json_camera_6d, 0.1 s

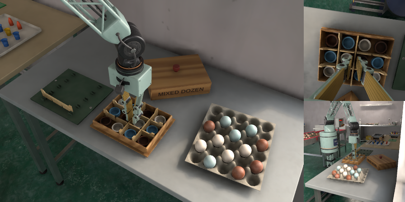R -72 56 1106, -1 69 72, -85 -39 36, 16. Base. Camera 876, 1 -69 -72
{"arm": {"position": [-0.072, 0.056, 1.106], "rotation": [-0.532, 0.609, -0.588, -0.847, -0.390, 0.361], "gripper": 0.016}, "base": [0.000, 0.000, 0.000]}

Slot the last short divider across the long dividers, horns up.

{"arm": {"position": [-0.078, 0.038, 1.089], "rotation": [-0.509, 0.620, -0.597, -0.861, -0.374, 0.346], "gripper": 0.016}, "base": [0.000, 0.000, 0.000]}
